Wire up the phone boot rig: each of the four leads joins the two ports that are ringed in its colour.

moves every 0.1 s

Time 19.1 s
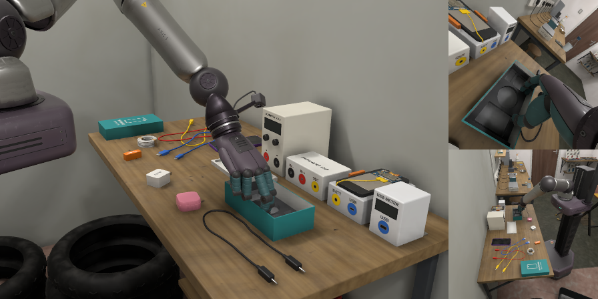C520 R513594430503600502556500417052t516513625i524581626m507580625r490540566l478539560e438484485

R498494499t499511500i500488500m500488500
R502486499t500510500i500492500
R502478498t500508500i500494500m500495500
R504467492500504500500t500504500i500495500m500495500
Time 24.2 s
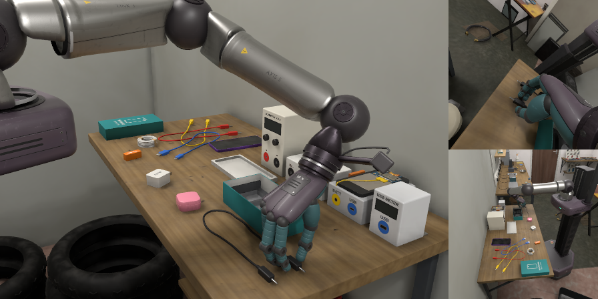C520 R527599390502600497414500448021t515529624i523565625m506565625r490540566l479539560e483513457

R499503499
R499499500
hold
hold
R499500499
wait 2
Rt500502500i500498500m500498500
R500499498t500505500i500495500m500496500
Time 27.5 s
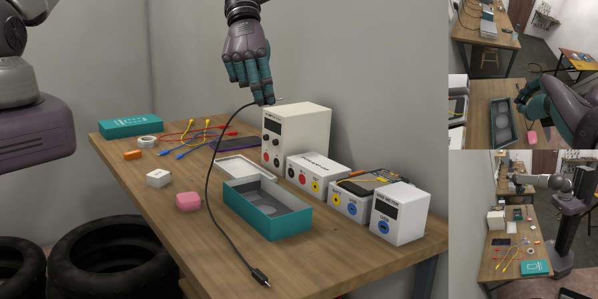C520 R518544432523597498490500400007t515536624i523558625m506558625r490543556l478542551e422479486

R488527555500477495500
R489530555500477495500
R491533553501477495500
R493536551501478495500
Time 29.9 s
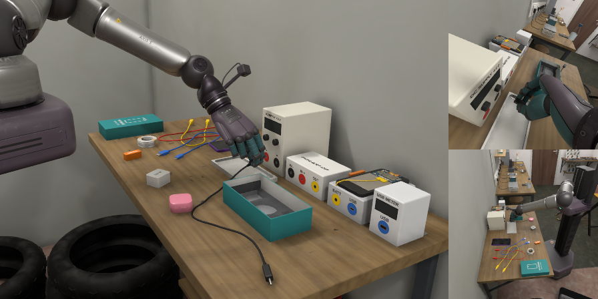C520 R517589473531594516547500412007t515536624i523558625m506558625r490543556l478542551e407501493

hold
R504503501498500503500
R508506503497500507500
R512509506495500511500
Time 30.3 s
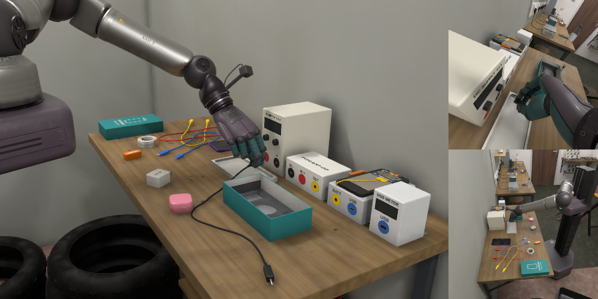C520 R518590474528595515547500412007t515536624i523558625m506558625r490543556l478542551e410502493

R514510507494501514500
R514508507494501512500
R513505506496500508500
R510503505t502520492i498488495
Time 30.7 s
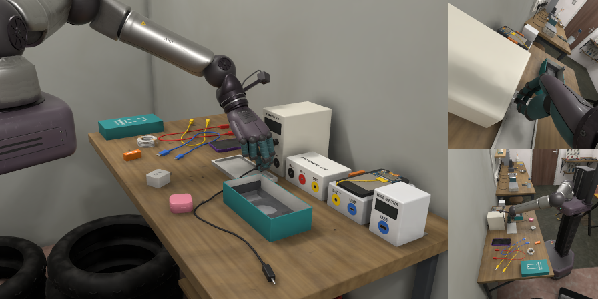C520 R522593476515599507546500411007t515536624i523558625m506558625r490543556l478542551e420504493

R508501504
R507500502
R506499501
hold
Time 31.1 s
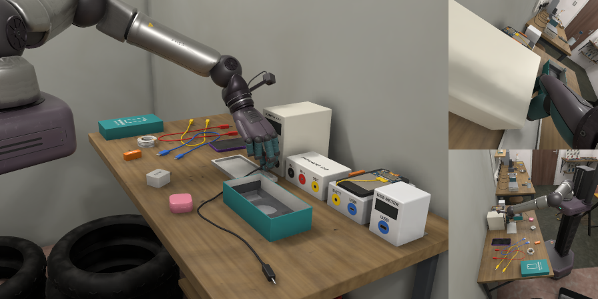C520 R525594478513599507547500412007t514536624i523557625m506558625r490543556l478542551e423505493

hold
hold
R501499500502500496500t503525489i498486494m500488494
R501499500504500492500t506539477i496478489m499481489r500500501l500500501
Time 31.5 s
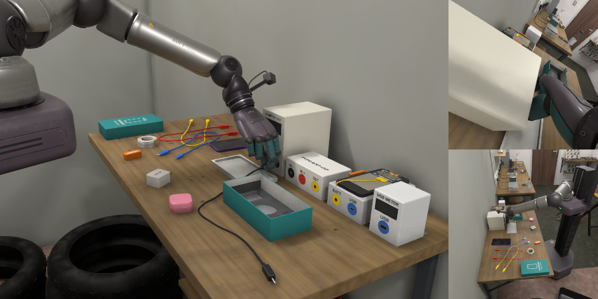C520 R525594478516598508547500412006t514536624i524557625m506558625r490543556l478542551e423505493

R500498499506500489500t508545471i495475487m499477487
R500497500506500489500t508546470i494474486m498476486r499500500
R502497501505500492500r500500499l501500499
R504497502t509545470
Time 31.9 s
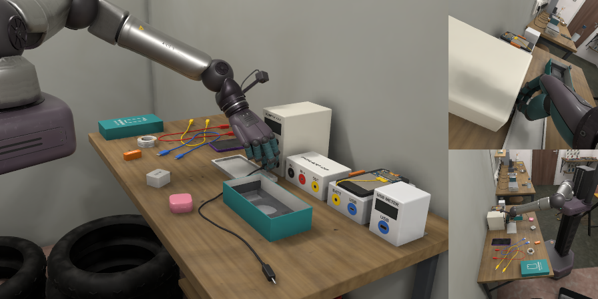C520 R526594478526596514547500412005t514537623i524557625m506558625r490543556l478542551e418506493

R506497503
R506497503
R507497504
R509497505
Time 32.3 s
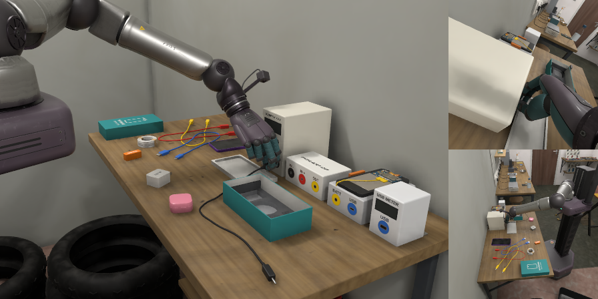C520 R526594479526596514546500411005t512537623i524557625m505558625r490543556l478542551e418507493

R510497506
R511497507
R512497508501499498500
R510499508t513545470i494475487
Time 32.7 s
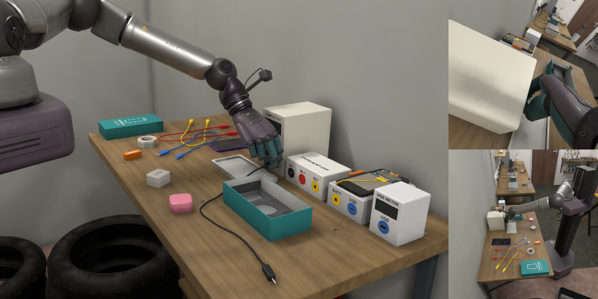C520 R528593479526596513546500411005t509538623i524556625m505558625r490543556l478542551e420507493

R510499508
hold
hold
R505499503t510536481i496481491m500481490
R501499499t503514495i499493497m500493497
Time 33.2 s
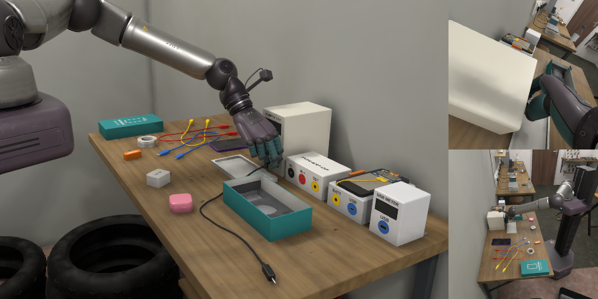C520 R528593479526596513545500411005t508538623i524556625m505558625r490543556l478542551e420507493

Rt500499500i500501500m501501500
R500499499501500499500t500498500i500503500m501503500
R496500498500505499500t500497499i500506500m500505500
R492501497500511499500
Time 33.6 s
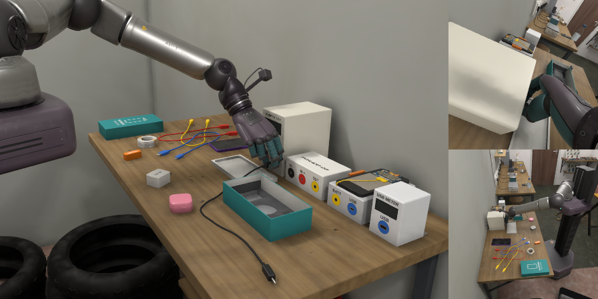C520 R528593479527595514544500410011t508534623i523559625m505561625r490543556l478542551e419507493

R488502495500516499500t501498499m500501500
R486501495501518498500t502497500i500501500r500499502l500499501
R486501494501519497500t504498501m501499500r500499504l500498503
R486501494501519497500t505499502l501498506
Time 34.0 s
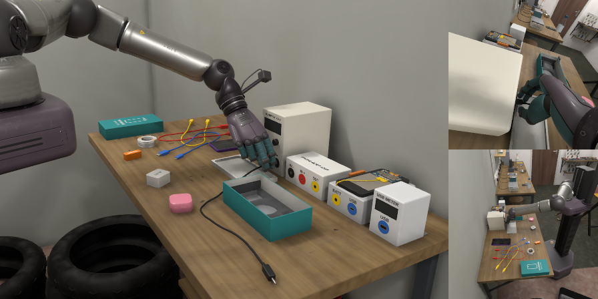C520 R524594477532594508525500403016t510531623i524562625m505562625r490542558l478541552e416511494

R487502495500517498500t504500502m501501501r500499506
R488501495500513498500t503500501
R492501496500508499500r500500503l500500502e496508500
Ri500500501r500500502l500500502
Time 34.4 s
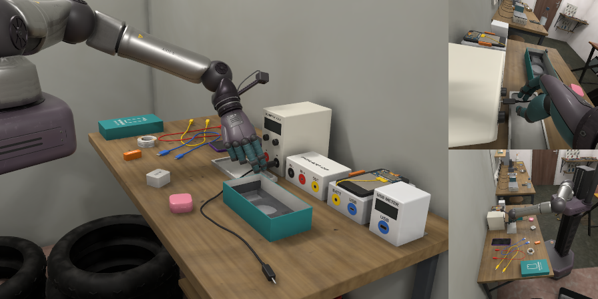C520 R520594476535593503509500400017t514531624i524562625m506563626r490541563l479540557e415514494

Rt501500500r500500502
Rl500500502
hold
Rt500505500i500494499m500494499r500499501
hold
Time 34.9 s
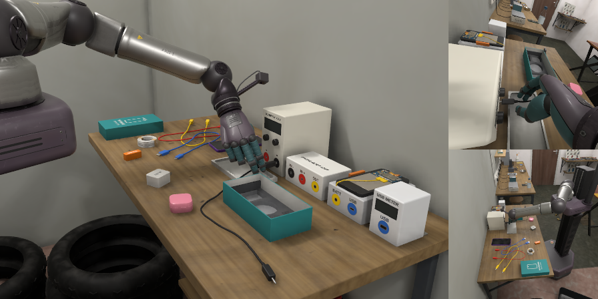C520 R519594476535594502508500400015t515531624i524561626m506562626r490541565l478539559e414515494

Ri500494500m500494500
Rt500504500i500496500m500495500
Rt500504500i500496500m500495500
R502500500t500504500i500495500m500494500
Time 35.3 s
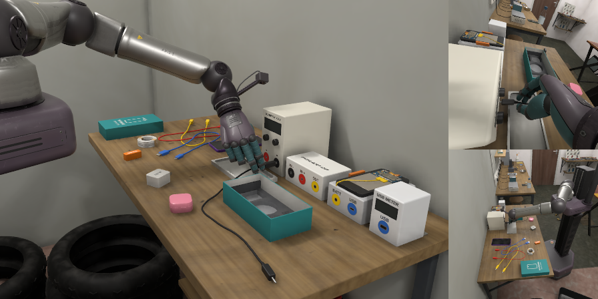C520 R519594476535594502508500400004t515537624i524554625m506556626r490540566l478539559e414515494

R504499502t500505500i500495500m500494499
R506499502t500505500i500495500m500493499
R507499503t501506500i500494499m500493499
R508500504t501508499m500498498
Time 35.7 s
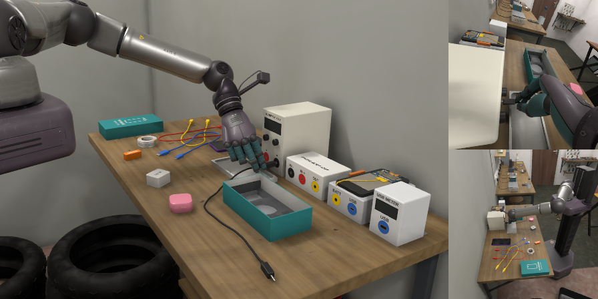C520 R520594476535594502507499400000t514538625i525552626m506553627r490540566l478539559e416515494

R509499505t502513496i497492497m499493496
R510499505t504532485i493483493m498483490r500501498l500500498
R510499505t508546470i490475487m497474484r500500497
R511499506t510549464i489473484m497472481l501500497
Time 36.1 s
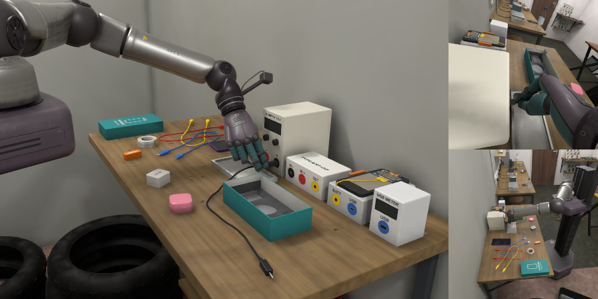C520 R521594476534594501506499400000t514545624i525547625m506550625r490541564l478540558e418516493

R512499509t509545466i490477486r500500497
R512499508t508542468r500500497l501501498
Rt508539470i491477486r500500497l501501498
Ri491475485m497477483r500500497l500500498
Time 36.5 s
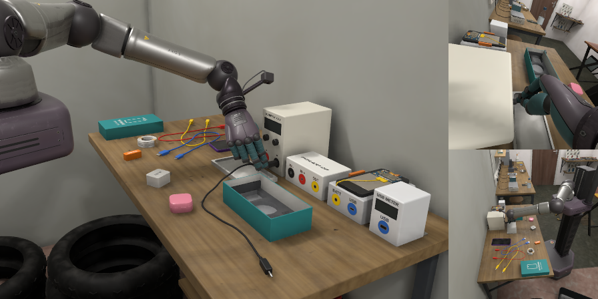C520 R522594477534594501506499400000t515552621i524548625m506548625r490540560l479540555e419516493

Rl500500498
Rr500501497l500500498
Rl500501498
R510499506t507536472i491476486m498478484
R504500502t504523485i495486493m499488491r500500502l500500501
R498500498t501497499i500505500m500505498r499501504l500500503
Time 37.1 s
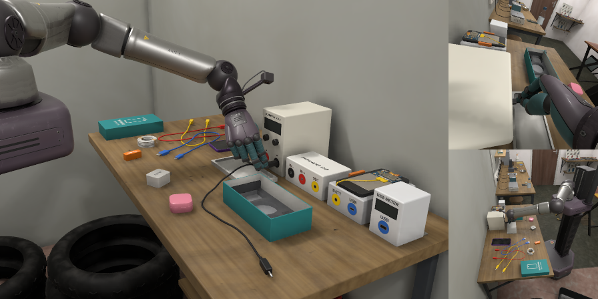C520 R521594477535594501506499400000t515552621i524548625m505548624r491541558l479541552e418516493

R498500498t500479504i500515501m501516501r500499505l500498506
R497498497t500474505i500516501m501518502
R494493492t500469506i500516499m501518503r500500502l500499504
R488483487t499486502i500516500m501515503r500500502
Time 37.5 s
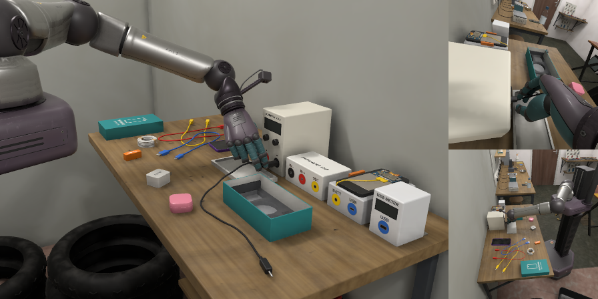C520 R521594478536593503508500400014t515530625i524557624m506560623r490540563l478539558e416514494

R483469479500502501500t500498500i499515500m501513503
R482456472500504501500t500504500i499508501r500500502l501500501
R486456466500512503500i500497501m500497500r500500502e497472498
R492461455500521505500i500494501m500493499e515477497
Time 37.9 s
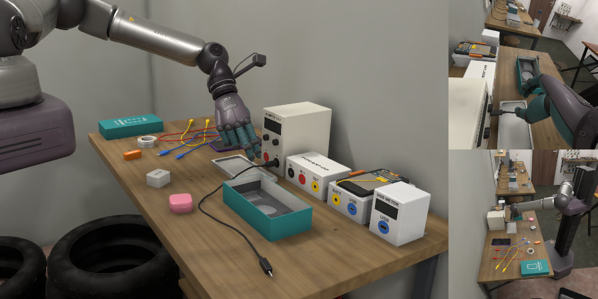C520 R516581469534594501503500400028t515528625i523571625m507572626r490540565l479539560e411505493

R496472444501530507500e536482495
R499481437502535508500i500497500e549487493
R500489433503538509500
R501494431504538509500
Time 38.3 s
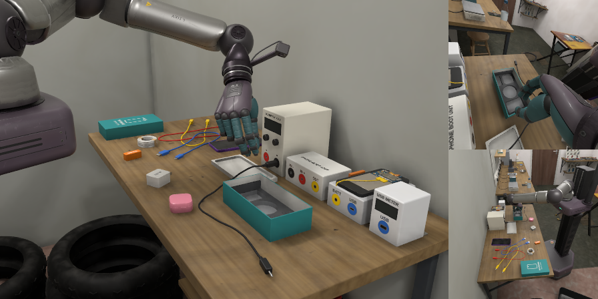C520 R515574448524597491464500407022t515528625i523565625m507565625r490540566l479539560e426500491

R502498430505539508500
R502500430506538507500
R502502430506538506500
R501504430507538506500e572502457
